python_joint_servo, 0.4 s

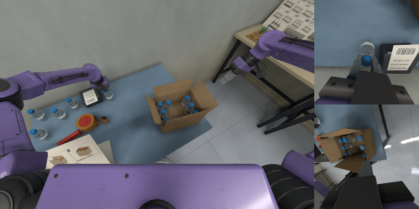R joints 130 54 32 82 -7 -90 14, 519 -335 293, -13 46 -88, 24 -85 -48, 0. L joints 99 45 48 77 -69 -57 -117, 602 348 110, 19 6 -98, -27 96 0, 30. Torso joints 839. Base. Head 0 60. Camera 116 0 758, 50 0 -87, 0 -100 0
right.servo_j([2.264, 0.939, 0.557, 1.431, -0.129, -1.566, 0.241])
right.gripper.move(0.000)
left.servo_j([1.721, 0.780, 0.845, 1.348, -1.202, -1.000, -2.050])
left.gripper.move(0.030)
torso.move(0.839)
base.move(0.000, 0.000, 0.000)
head.move(0.000, 1.050)

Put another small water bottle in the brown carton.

right.servo_j([2.269, 0.944, 0.555, 1.436, -0.131, -1.566, 0.242])
left.servo_j([1.858, 0.820, 0.832, 1.460, -1.163, -1.107, -1.980])
left.gripper.move(0.018)
